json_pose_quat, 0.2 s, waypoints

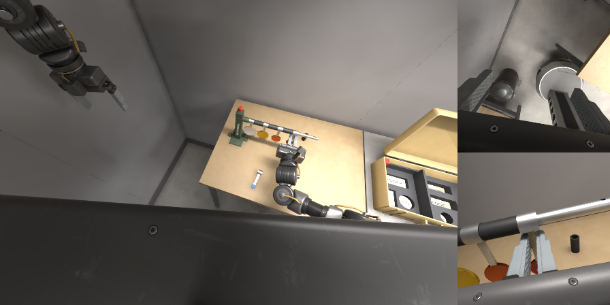R 560 -261 137, 96 -26 -11, -27 -96 0, 9. L 465 416 389, 0 0 -100, 0 -100 0, 110. Camera 115 5 776, 47 3 -88, 7 -100 0
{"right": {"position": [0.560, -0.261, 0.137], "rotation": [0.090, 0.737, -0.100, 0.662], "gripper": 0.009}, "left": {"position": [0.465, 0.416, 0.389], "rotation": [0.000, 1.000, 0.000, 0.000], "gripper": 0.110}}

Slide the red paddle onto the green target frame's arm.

{"right": {"gripper": 0.023}}
